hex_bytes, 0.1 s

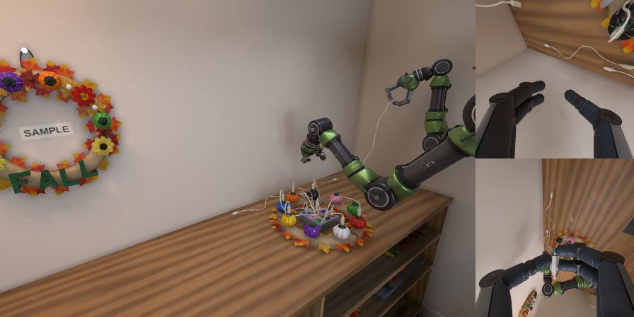R 762 147 1259, -52 85 8, 62 44 -65, 5, tips 0 -12 128, 12 10 130, -12 10 130. L 359 384 1171, 34 58 74, -75 64 -16, 30, tips 0 24 145, 12 -23 147, -12 -23 147. Base. Camera 630, -1 31 95, 100 3 0

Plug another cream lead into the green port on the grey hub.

7FB7FE802800800800FFF800800800800800800800800800800800800800800800C3E800800800800800800800800800800800800
